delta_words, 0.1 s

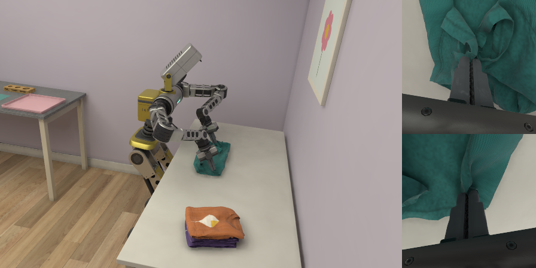R 145 922 1574, 42 90 -8, 88 -39 27, 2. L 162 896 1866, 46 89 -9, -82 45 36, 2. Base. Camera 1735, 3 41 91, 100 -8 0

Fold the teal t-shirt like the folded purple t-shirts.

R left 4 tipaway 0 close 1 L left 9 up 4 away 1 tipaway 0 close 2 B500500500
